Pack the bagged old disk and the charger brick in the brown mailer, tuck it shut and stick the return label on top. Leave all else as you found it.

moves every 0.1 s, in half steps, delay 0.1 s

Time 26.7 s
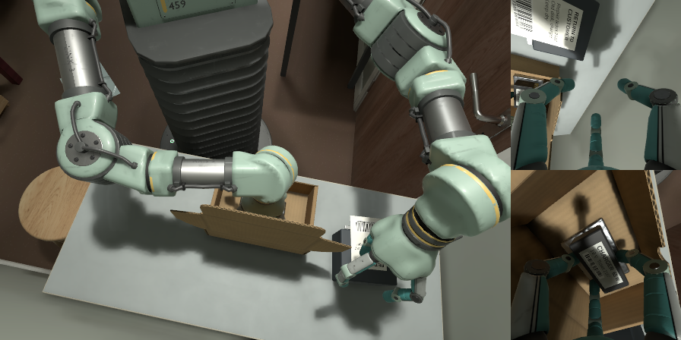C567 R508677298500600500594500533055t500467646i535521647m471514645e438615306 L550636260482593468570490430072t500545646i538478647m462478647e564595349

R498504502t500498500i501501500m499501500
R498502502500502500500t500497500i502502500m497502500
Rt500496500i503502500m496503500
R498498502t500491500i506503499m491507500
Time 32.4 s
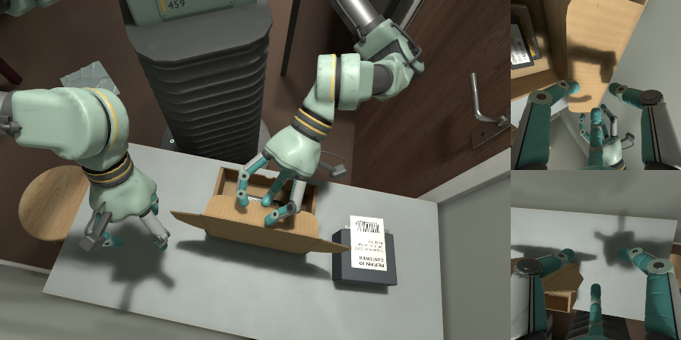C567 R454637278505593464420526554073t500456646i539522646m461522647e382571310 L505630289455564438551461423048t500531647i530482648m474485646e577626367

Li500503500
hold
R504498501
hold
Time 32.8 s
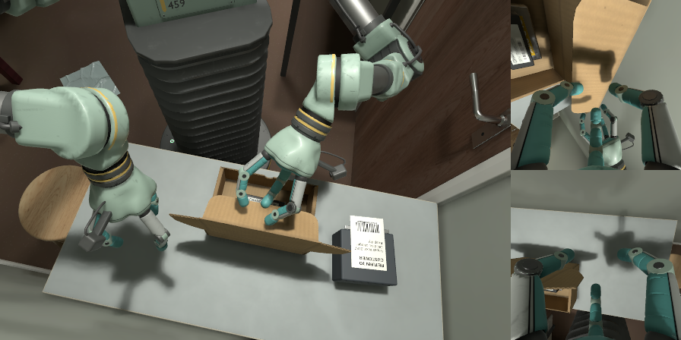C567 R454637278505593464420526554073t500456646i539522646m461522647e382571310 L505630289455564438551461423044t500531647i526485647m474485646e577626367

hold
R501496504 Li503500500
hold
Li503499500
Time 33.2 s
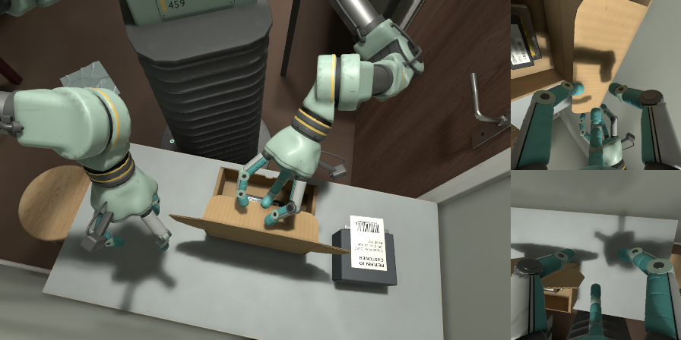C567 R454637278505593464420526554073t500456646i539522646m461522647e382571310 L505631289455564438551461423044t500531647i525486646m474485646e577626367

R500498502
L504496526502500500500
L511494559506500497500i504498502
L517490588507500495500
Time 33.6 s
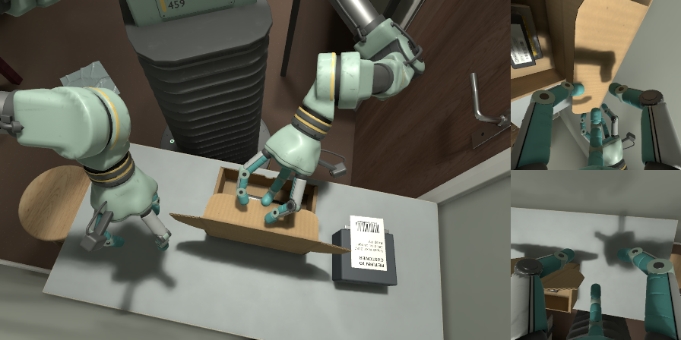C567 R454637278506593464420526554073t500456646i539522646m461522647e382571310 L506630292456565439551462423044t500531647i526486646m474485646e579626368

L520488598507500495500t500501500i506497502m498499500
L536484584509498495500t500510500i513492501m491495500
L561478558513496494500t500514500i511493499m488493500
L587474530515492494500t500512500i507495499
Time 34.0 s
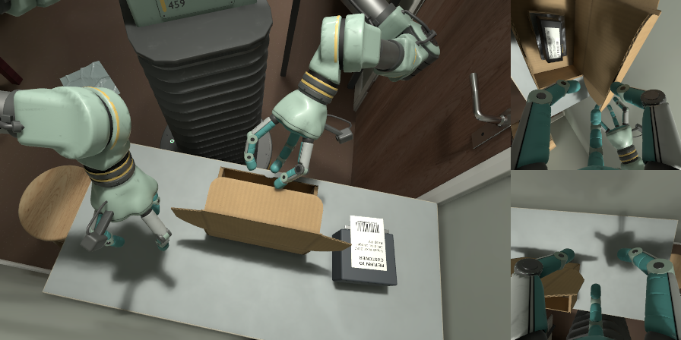C567 R454637278506593464420526554073t500456646i539522646m461522647e382571310 L510629306458569441551464422058t500536647i534481648m469482647e584623374

L606472509518490495500t500506500
L612476490518488495500
L609480474518488495500
L601490455518488495500
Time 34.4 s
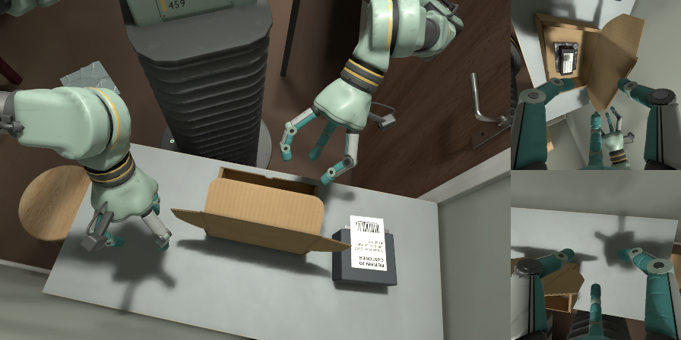C567 R454637278505593464420526554073t500456646i539522646m461522647e382571310 L529625307464577447554471421073t500545647i539478647m462478646e593615381

L594498440518488495500
L584508423517488493500
L574514412517488493500
L559518405517486493500
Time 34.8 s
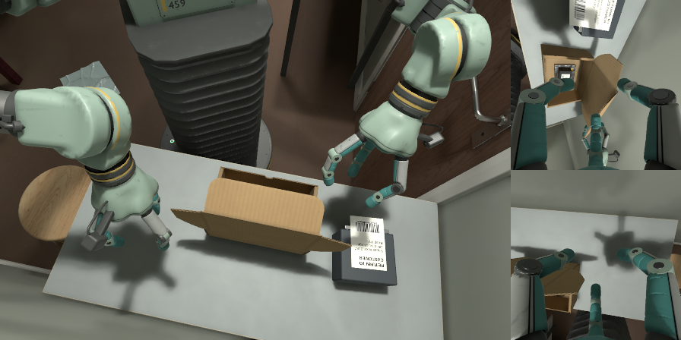C567 R454637278505593464420526554073t500456646i539522646m461522647e382571310 L548626294471584454560479423073t500545647i539478647m462478646e593607378

L544520401517486493500
L520524398517486493500
L499528393517486493500
L481530398515488494500
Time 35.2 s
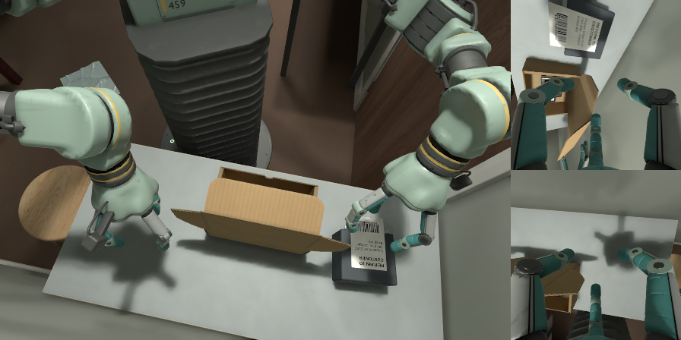C567 R454637278505593464420526554073t500456646i539522646m461522647e382571310 L554630278476589462565485425073t500545647i539478647m462478646e586602368

L473528409513490494500
L470526419509490495500
L476516447505492495500
L486508476
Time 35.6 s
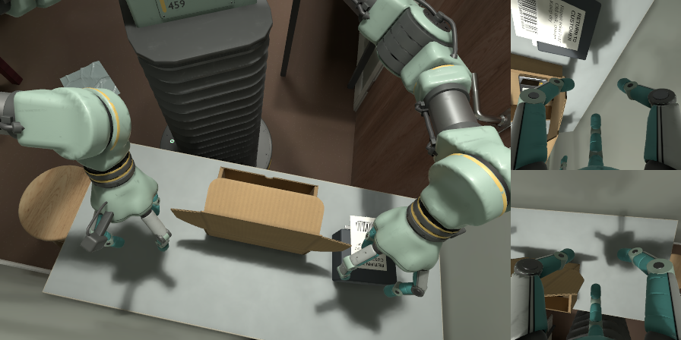C567 R454637278505593464420526554073t500456646i539522646m461522647e382571310 L550636261480593468569490428073t500545647i539478647m462478646e567596351

hold
L501498504
L501498504500500500500
hold
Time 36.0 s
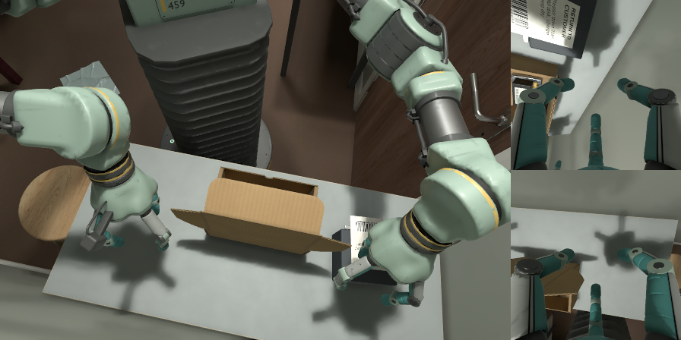C567 R454637278505593464420526554073t500456646i539522646m461522647e382571310 L549636259482593468570489429073t500545647i539478647m462478646e562594348

hold
R516498500 L481496511
R532496497 L468496517
R539496502 L465498523
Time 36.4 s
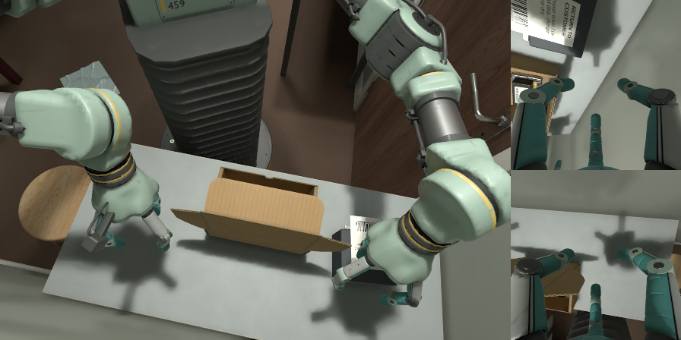C567 R455637278506593464420526554073t500456646i539522646m461522647e382571309 L547636259482593469570490429073t500545647i539478647m462478646e561594348

R534498511 L475498526
R523498521 L488498528
R516498528 L493498533
R514496530500498500500 L493498535i498497500e520518513
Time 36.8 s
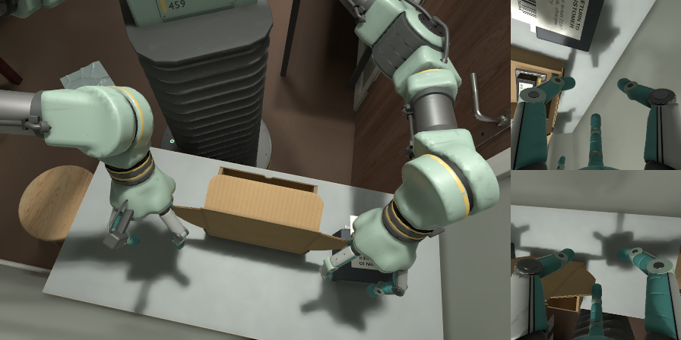C567 R461637280505593464420525554073t500456646i539522646m463524647e389571307 L544636264482593468570489429073t500545647i540481647m462478646e567597351

R519496532 L489498538i498496500e518520512
R522496527 L485496537
R526496527 L483496535
R532496524m495491499 L477498536
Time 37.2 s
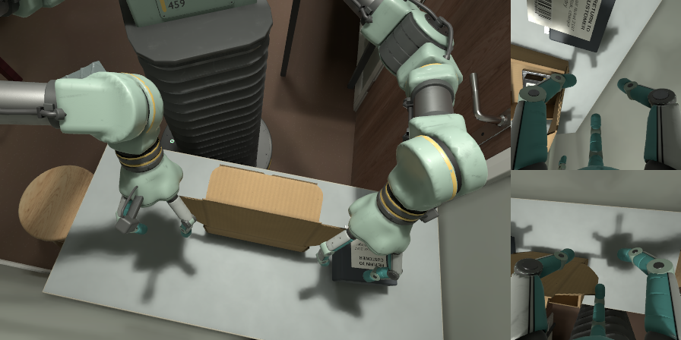C567 R464637284505593464419525553073t500456646i539522646m466530647e391570307 L543636269483593468569489429074t500545647i543485646m462478646e570600354

R538496525m494488500 L471496537i494490500
R544496522m493487500 L463496538i493489500
R547498517m495489500 L462498534i494491500
R550498509 L457500526i493491500
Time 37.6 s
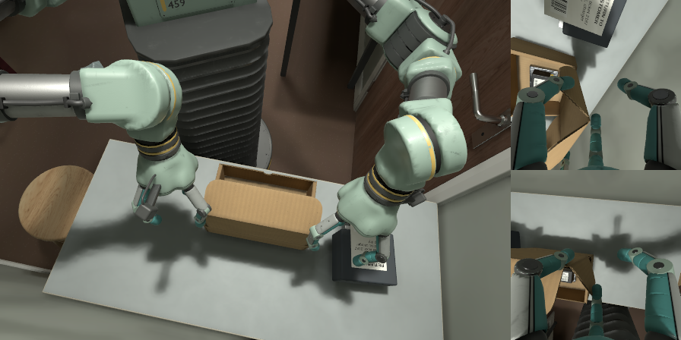C567 R470637289505593464419525553073t500456646i539522646m461523646e397569306 L538636276482593468569489429073t500545647i540479646m462478646e574601356

R549500505m498494500 L455502523
R542504510 L461504524
R533508517m500496500 L472508528
R522516529m501497500 L487516536i496498500
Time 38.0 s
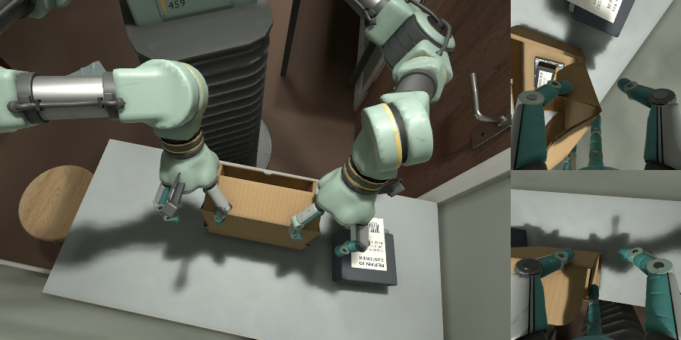C567 R479638290505593464419525553073t500456646i539522646m459519646e407569304 L531637280482593469570489429073t500545647i536473646m462478646e574604357

R516524538 L500524542
R510530543m500499500 L507530546i498498500
R508534543 L506532542
R508538539m500501500 L506536540i500499500
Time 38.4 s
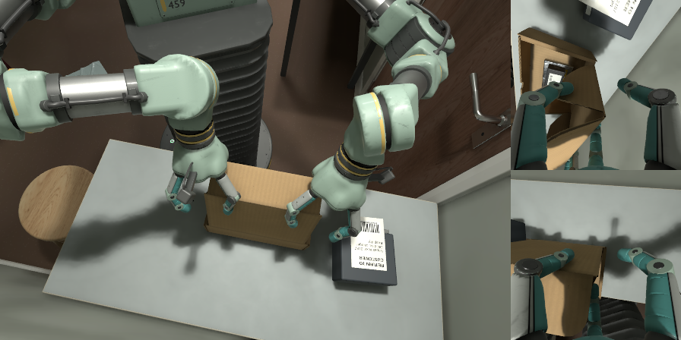C567 R481643297506593464419525553072t500455646i539522646m461519646e411572303 L531642287482593468570489429072t500545647i534473646m462478646e579609362

R505542538 L505540536
R505544532t500500501m500502501 L505544532i501500500
R504546528 L504546526i501500500
R503550522 L503548522i501501500
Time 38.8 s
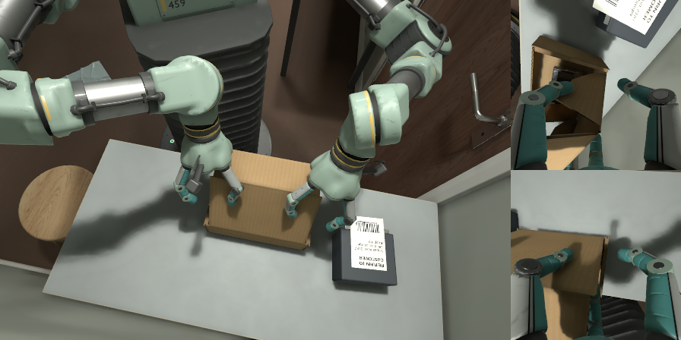C567 R482650302506593464419525553074t500454647i539522646m461522647e414576302 L533649293482593468570490429073t500545647i536474646m462478646e582613366

R501550518t500502500 L504550516i501502500
R486544516m500499500 L518542510i501502500
R472534518 L529532508i501503500
R467532521t500504499 L534528509
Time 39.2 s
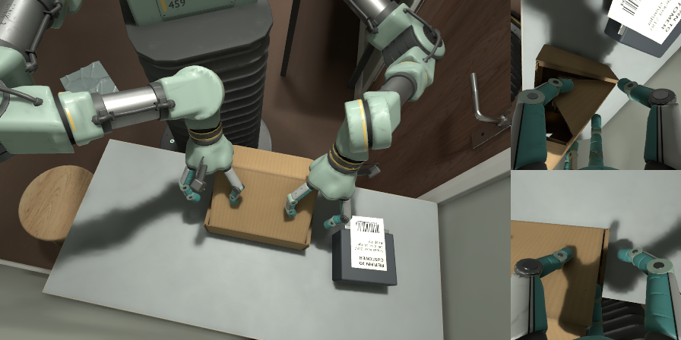C567 R482658305506593464419526553075t500453647i539522646m461523647e417582301 L535658295482593468570490429074t500545647i539476646m460478646e583619370

R471532522i496498500m504497499 L528528514
R483524519t500508499i492496499m508495498 L516522512m503500500
Rt500502500i500501500m500501500 L507510507
Rt500502500m497502500 Lm504500500
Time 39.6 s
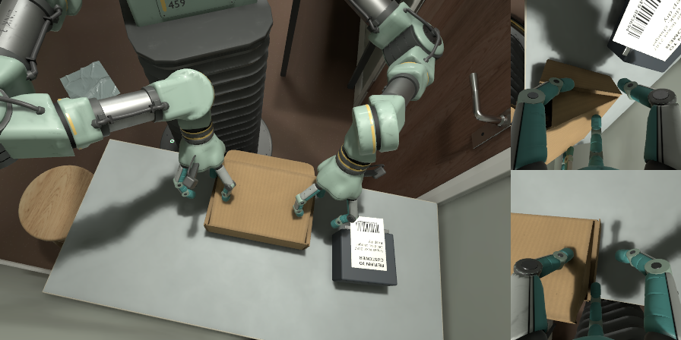C567 R478663308506593464420526553067t500455647i534520646m466520646e414586301 L539663297482593468570490429074t500545647i539478646m460477647e585622374

hold
Rt500502500
R496492503 L498492500m504501500
R493456505t500503500i501500500 L492466489
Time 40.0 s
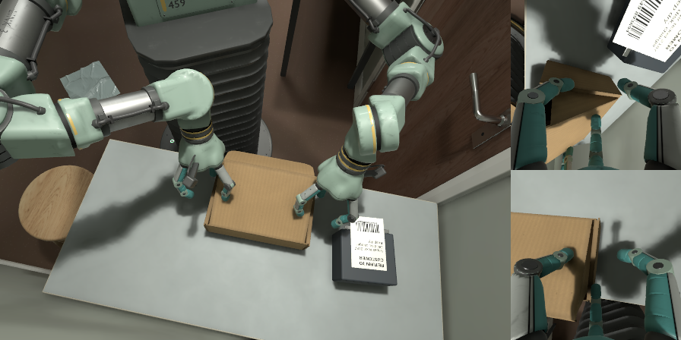C567 R478663309506593464419526553073t500454647i538522646m462522646e414586301 L539662297482593468570490429074t500545647i539478646m461477647e586622374

R491416509500498502500t500505500i497498500m503498500 L484438470500498500500m504501500
R497384521t500506500i496497500m504497500 L476438435
R506378529500498500500t500505500 L474460405m499500500
R527380522t500501500i499499500m501500500 L473486385
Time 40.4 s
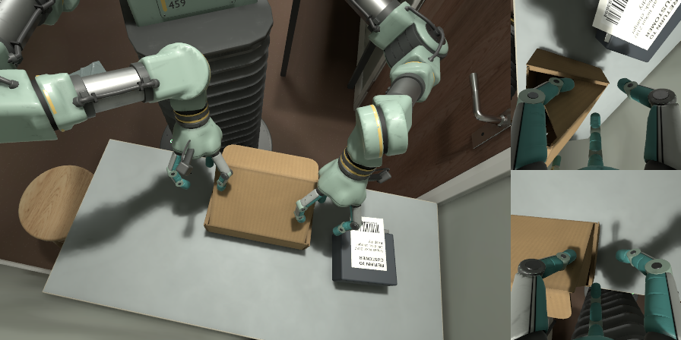C567 R477649311506593464419525553066t500460647i535521646m464521646e413577302 L537654289482593468571490430072t500545647i539478646m464478647e583617369

R551392507t500506499i494496499m507496499 L472500377m498500500e400482411
R583424488t500501500i498499500m502499500 L466510378e384486414
R604466481t500505499i495497499m505497499 L457518385
R611516482t500499500i501501500m499501500 L438530406
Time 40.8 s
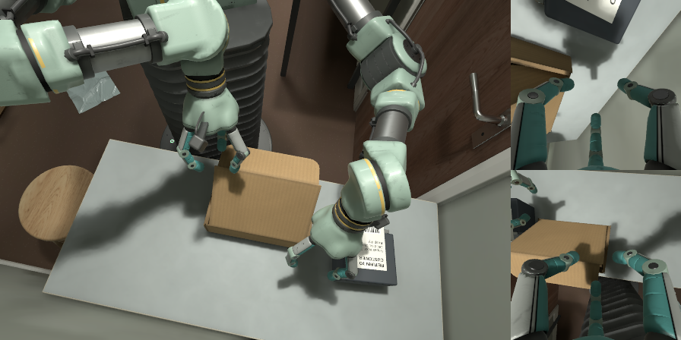C567 R488632311506593464419525553057t500463647i532518646m468518646e419564305 L532655267482593469571491430073t500545647i539478646m462478647e566612353

R600550494 L417546429
R570566512i502501501m498501501 L403560459
R540562526 L401568486
R516550530t500499500 L410566509498498498500
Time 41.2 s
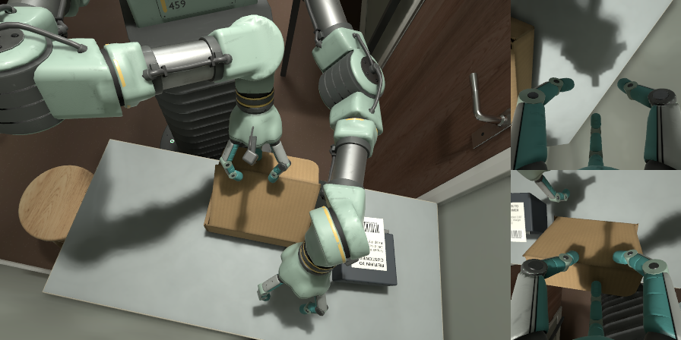C567 R504640310505593465419525553059t500463646i533519646m468519646e436569306 L517664254482593469571491430073t500545647i539478646m462478647e545611342

R505540521 L425560523e472540504
R500536498 L444544530
R495534477 L466532531
R492530461 L483516523
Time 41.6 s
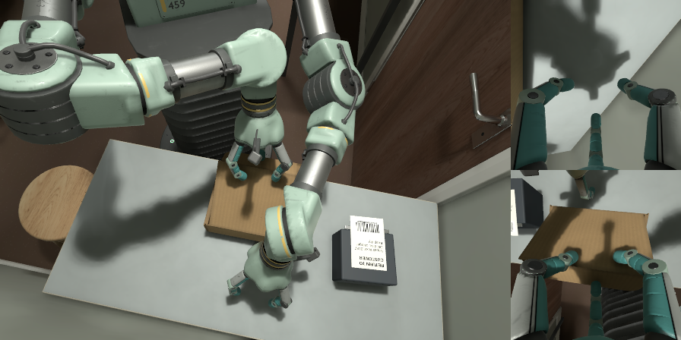C567 R505649312506593464419525553060t500462646i533519647m467519647e440576306 L504675258483593468571489430073t500545647i539478646m462478647e539620343

R492528459
R494530471
R495532482
R497534496m503498500
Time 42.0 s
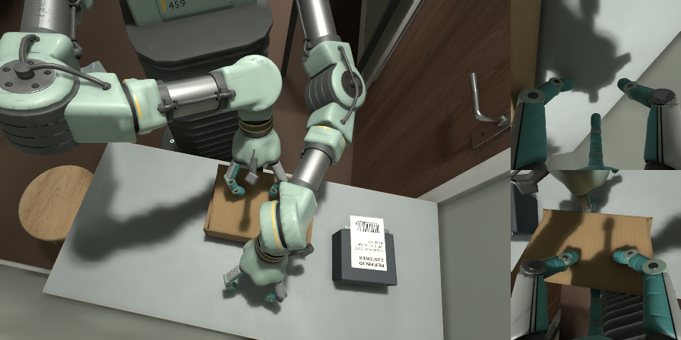C567 R504653307506593465419525553062t500462646i533519647m465520647e437579305 L503676259483593468571489430072t500545647i539478647m462478647e540621344

R499534504t500495500i504503500m499501500
R501530510t500493500i506504500m498502500
R502524514i506506500 Li500499500
R503522522i505506500
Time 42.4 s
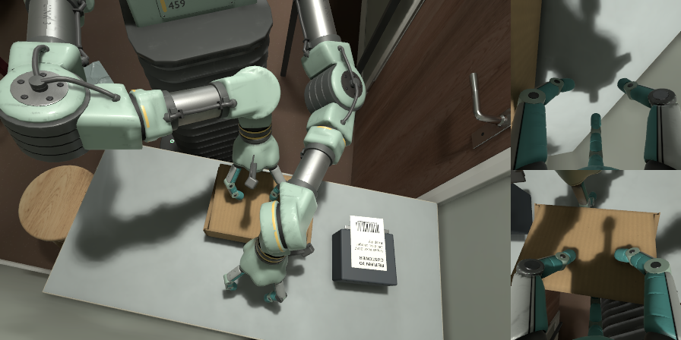C567 R505659307506593464419525552072t500457646i537519646m460523647e438583304 L503676259482593468571490430072t500545647i538478647m462478647e540621344

R504520530 L500492502
R503522538 L511464494
R504524542m503498499 L527430488t500495500i497502500m504502500
R504524540i496505501m501499500 L545412491498500500500t500488500i490506500m510506500
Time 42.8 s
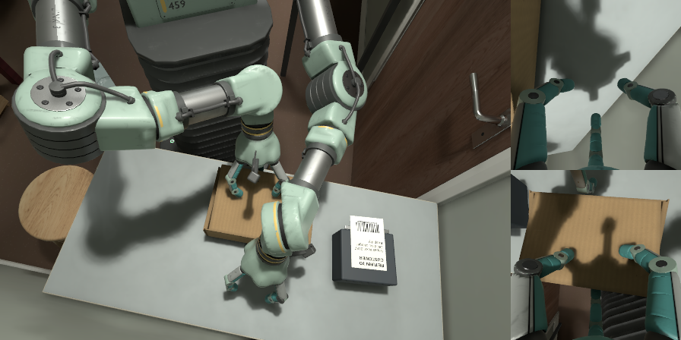C567 R506663312506593464419525552077t500455646i545521646m461523647e441586305 L504673258482593468571490430072t500545647i538478647m462478647e540620343

R505526534i494505500 L557416502494498501500t500487500i490506500m510506500
R504524528i493504500 L576438525488494500500t500488500i490506500m511506500
R503522522i492503500 L593458545484492500500t500494500i496503500m505503500
R502514514i493501500 L606472561480490501500t500496500i496503500m504502500
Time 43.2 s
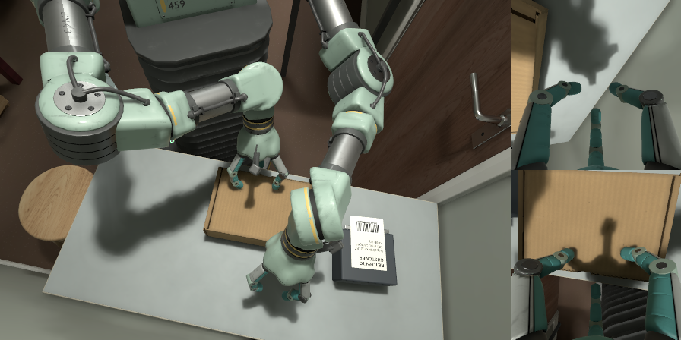C567 R506667317506593464419525552076t500455646i542525646m462522647e445589306 L515659259483592463572486433045t500530647i527484647m474485647e550613344

R501500508i494500500 L609476567480490501500t500496499i497502499m503502499
R497468505i491500500 L607478571478490499500t500493497i492504497m508504497
R490432499 L603480572478490499500t500500499i498501500m501500500
R474400488i497498500 L600484576478490499500t500502501
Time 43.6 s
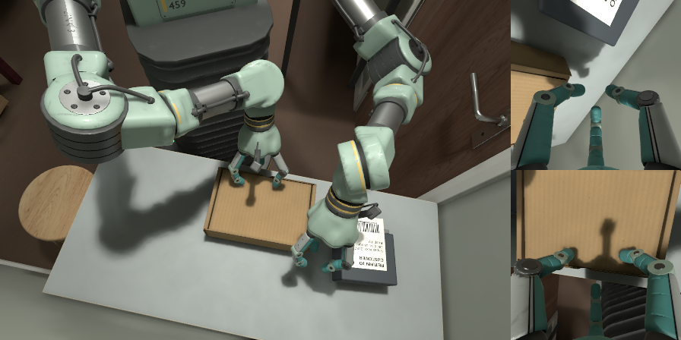C567 R506666318505593464418525552073t500455646i536525646m462522647e446589306 L536656271486586450577477440033t500524645i522487645m479488645e573617359

R461396481i502497500 L595488583480490501500
R465424485i504498500 L592494588480490499500
R481462493i503499500 L590500590480490499500m499500500
L588508590480490499500
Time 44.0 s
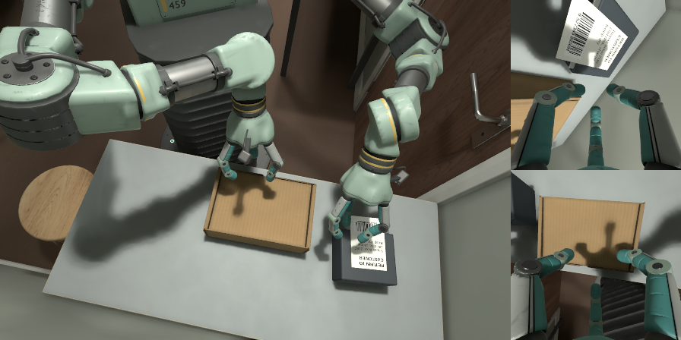C567 R501650315506593464419526552072t500455646i537523646m462522647e438577305 L553654285490578438580470448038t500527647i523486646m477486646e589622380

L583514587480490501500
L553510561486494500500
L523504531
hold
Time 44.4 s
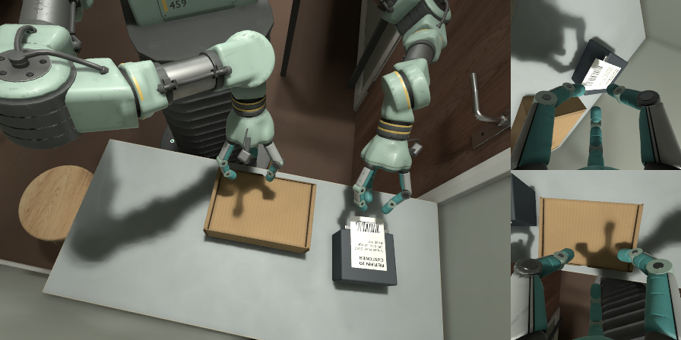C567 R501650315506593464419525552073t500455646i538522646m462522647e437576305 L567656299493571430583464456038t500527647i523486646m477487646e599626403

hold
hold
hold
hold
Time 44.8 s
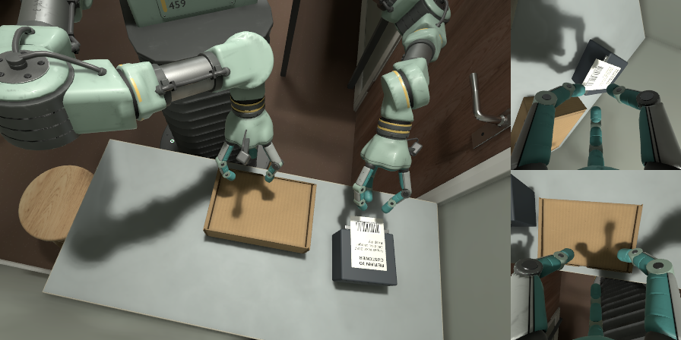C567 R501650315506593464419525553073t500455646i538522646m462522647e437576305 L567656299493571430583464456038t500527647i523486646m477487646e599626403

hold
L498498500
hold
hold
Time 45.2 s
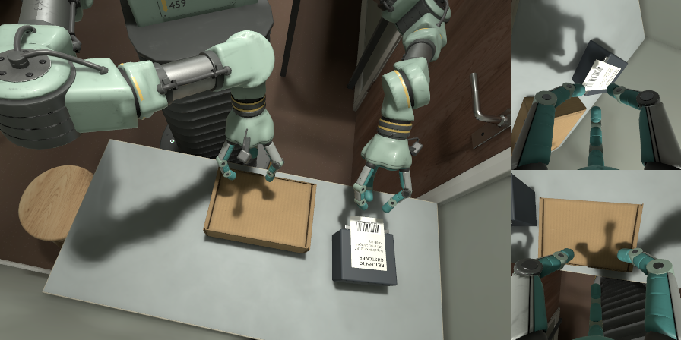C567 R501650315506593464419525552073t500455646i538522646m462522647e437576305 L567656299493571430583464456038t500527647i523486646m477487646e599626404

hold
hold
R477496483 L499516494
R459494466 L500534488
R444492449 L499546482
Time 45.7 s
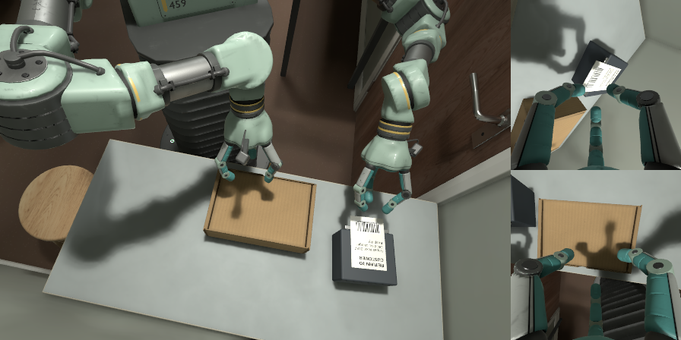C567 R500650314506593464419525552073t500455646i538522646m462522647e437576305 L567658298493571430583464456038t500527647i523486646m477487646e599626403

R442492448 L497544478
R442490448 L497532476
R444490449 L496518474
R444492451 L496506472
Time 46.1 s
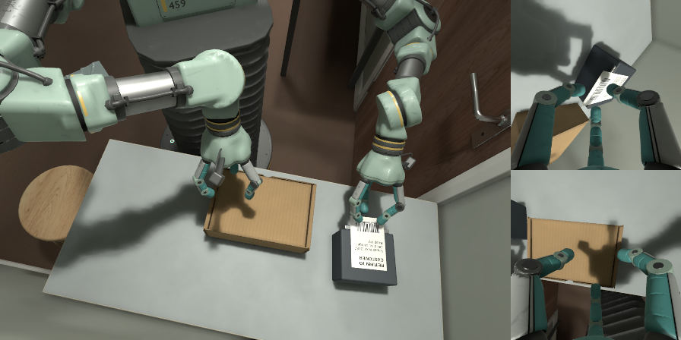C567 R489649304506593464419525552073t500455646i538522646m462522647e423576303 L567665294493571430583464456038t500527647i523486646m477487646e596631401

R444492451 L496502472t500495500i497502500m503502500
R444492449 L495498480t500494500i496502500m504502500
R446492451 L497496494t500494500i496502500m504502500
R463494467 L499494504t500494500i496502500m504502500
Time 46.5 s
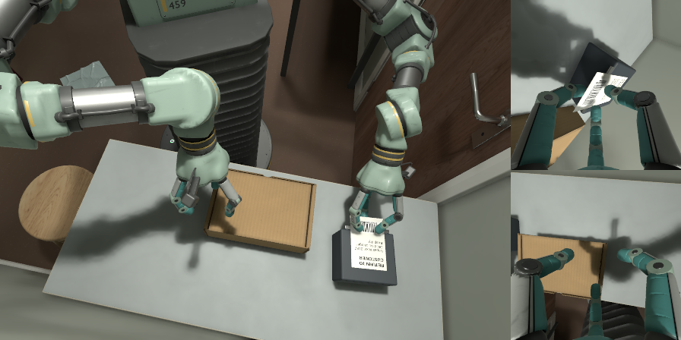C567 R479647293506593464419525552073t500455646i538522646m462522647e408575303 L567666289493571430583464456029t500522647i520488646m480488646e594632397

L497494508t500494500i496503500m504502500
L499494508t500494500i496503500m504502500
L499496508t500494500i496503500m504502500
L499496506t500494500i496502500m504503500
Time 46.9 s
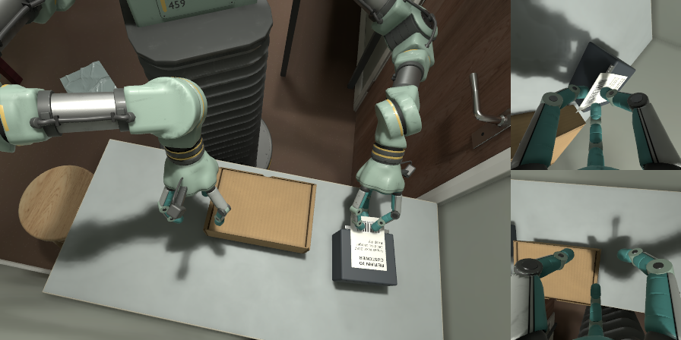C567 R477647291506593464419525552073t500455646i538522646m462522647e405575303 L567666290493571430583464456018t500514647i516491647m484491647e594632398

L499494506t500494500i496502500m504503500
L499494506t500494500i496502500m504503500
L499494506t500494500i496502500m505502500
Li495503500m505502500
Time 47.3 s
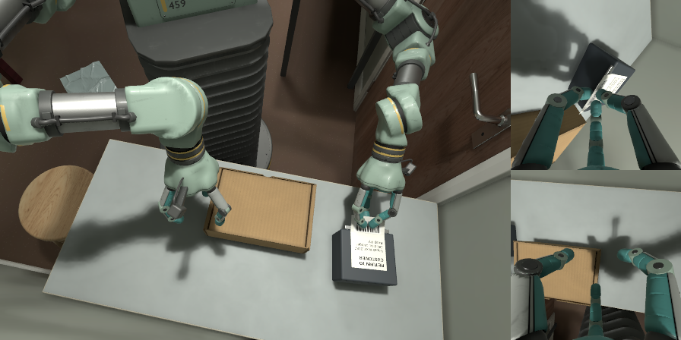C567 R477647291506593464419525553073t500455646i538522646m462522647e405575303 L567665291493571430583464456008t500508647i512493647m488493647e595631398

Lt500496499i494503499m505503500
Li493504499m505503500
L498498502i498501499m505503500
Lt500494497i494504496m504502497
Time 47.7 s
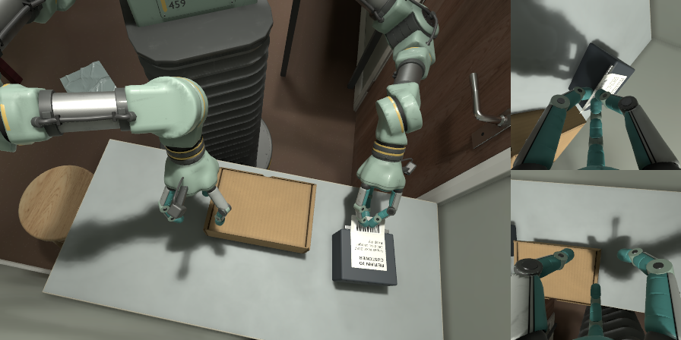C567 R477647291506593464419525552073t500455646i538522646m462522647e405575303 L567665291493571430583464456003t500507648i511494649m492496648e595631399

Lt500491495i489506493m508504494
Lt500491495
Lt500490495i488507493m509505494
Li488508493m510505494
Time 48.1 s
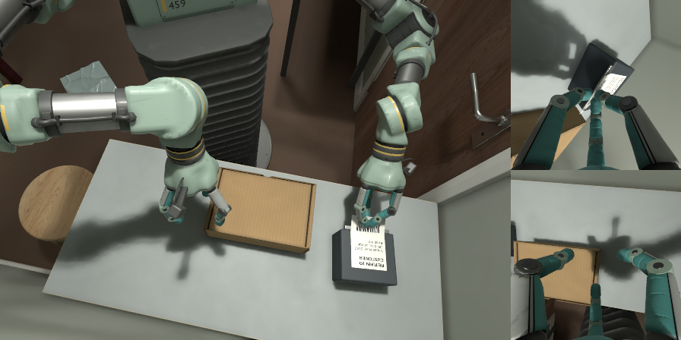C567 R477647291506593464419525553073t500455646i538522646m462522647e405575303 L567665291494571429582464456001t500506647i510494647m493496646e595631399

R496498503 L497500505t500489494i487508492m511506493
hold
hold
hold
L496488503
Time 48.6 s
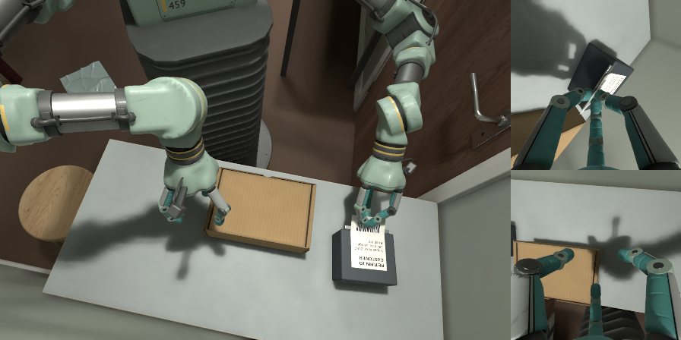C567 R476647291506593464419525552073t500455646i538522646m462522647e405575303 L567665291494570429582464457000t500506647i509494647m493496646e595631399

L496472501
L496448499
R496496503 L496428499t500491495i490506494m509505495
L493414497500502500500t500490495i490507494m510506494
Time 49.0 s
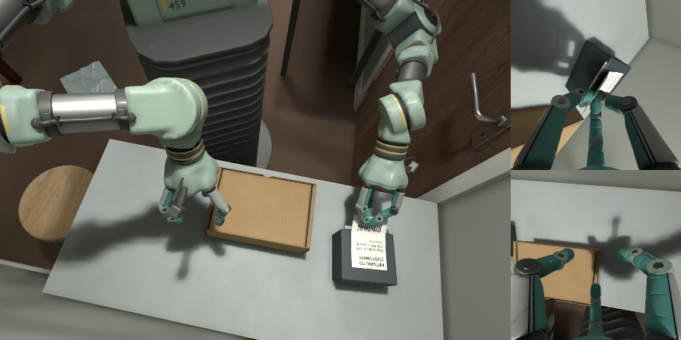C567 R477647291506593464419525553073t500455646i538522646m462522647e405575303 L567661291494571430583464456000t500505647i507495646m494496646e595630398

L489414495500506500500t500492496i493505496m507504496
L479430497500516502500
L470452502498526502500
L462472505498534502500
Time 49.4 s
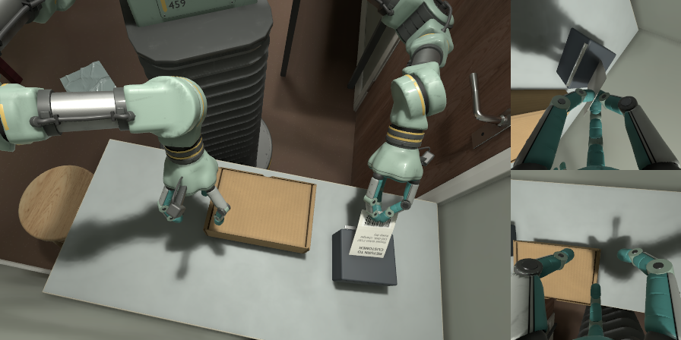C567 R476647291506593464419525552073t500455646i538522646m462522647e405575303 L565647290491571430581464453000t500505647i508494646m493496646e597622394

L457484508498538502500
L453494509498542502500
L449498509498544502500
L449500509498544502500
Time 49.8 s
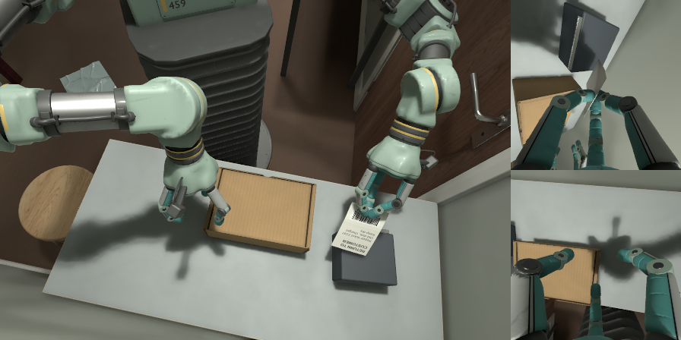C567 R476647291506593464419525552073t500455646i538522646m462522647e405575303 L558644291474570433569465436000t500505647i508494646m493496646e597621394

L449498509498544502500
L449498509498544502500
L451498509498544502500
L449500507498544502500
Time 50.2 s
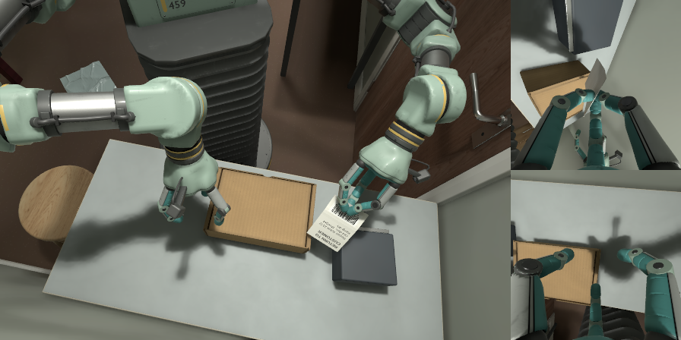C567 R476647291506593464419525553073t500455646i538522646m462522647e405575303 L548644293456569443549465420000t500505647i508494646m493496646e596621391

L449500507498544502500
L449500509498544502500
L449498509498546500500
L449498507498544500500
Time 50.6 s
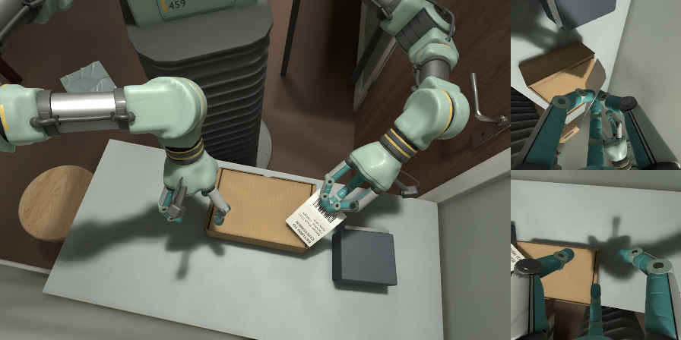C567 R476647291506593464419525553073t500455646i538522646m462522647e405575303 L538645294439567458523465409000t500505647i508494646m493496646e593621384

L449500507498544502500
L449500507498544502500
L449500507498544502500
L447498508498544502500
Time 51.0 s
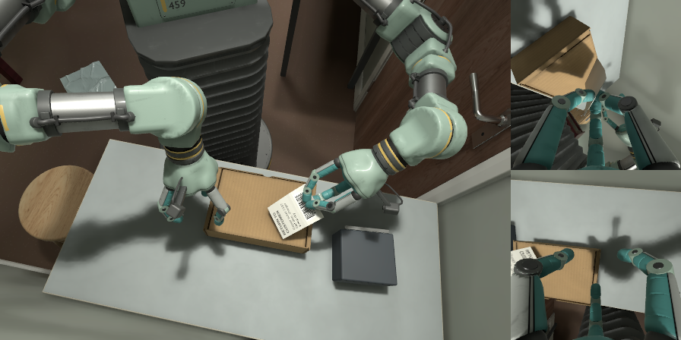C567 R476647291506593464419525552073t500455646i538522646m462522647e405575303 L530645296430566474501464407000t500505647i508494646m493496646e589620378

L447500508498544502500
L447498508498544502500
L447500508498544502500
L449498507498544500500
